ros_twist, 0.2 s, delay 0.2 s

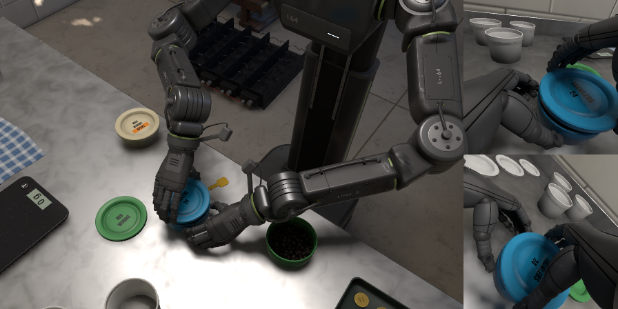R 630 20 55, 0 8 -100, 97 26 2, 81, tips 13 -17 99, 17 97 99, 3 99 100, -10 96 99, -23 90 84. L 634 65 25, 0 -74 -67, -100 0 0, 69, tips 13 1 104, 18 -80 105, 4 -80 105, -10 -80 102, -23 -81 89. Camera 934 387 770, -50 -40 -77, -62 78 0

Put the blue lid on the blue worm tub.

right_twist: {linear: {x: 0.000, y: 0.003, z: -0.016}, angular: {x: 0.00, y: 0.00, z: 0.00}}
right_gripper: {position: 0.081}
right_thumb: {thumb_x: 0.000, thumb_y: 0.000, thumb_z: 0.000}
right_index: {index_x: 0.000, index_y: 0.000, index_z: 0.000}
right_middle: {middle_x: 0.000, middle_y: 0.000, middle_z: 0.000}
right_ring: {ring_x: 0.000, ring_y: 0.000, ring_z: 0.000}
right_little: {little_x: 0.000, little_y: 0.000, little_z: 0.000}
left_twist: {linear: {x: 0.000, y: 0.000, z: 0.000}, angular: {x: 0.00, y: 0.00, z: 0.00}}
left_gripper: {position: 0.069}
left_thumb: {thumb_x: 0.000, thumb_y: 0.000, thumb_z: 0.000}
left_index: {index_x: 0.000, index_y: 0.000, index_z: 0.000}
left_middle: {middle_x: 0.000, middle_y: 0.000, middle_z: 0.000}
left_ring: {ring_x: 0.000, ring_y: 0.000, ring_z: 0.000}
left_little: {little_x: 0.000, little_y: 0.000, little_z: 0.000}
